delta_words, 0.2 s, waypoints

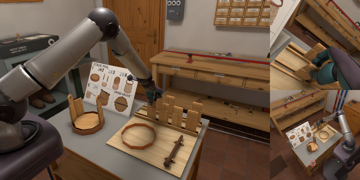R 79 529 871, 0 100 0, 53 0 85, 4, tips 15 38 124, 24 57 125, 6 57 125, -10 40 64, -21 39 57. Base. Camera 669, -2 46 89, 100 3 0

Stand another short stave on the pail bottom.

R right 0 close 4t502518493i498490497m500491496r500500497l501501498 B501500500
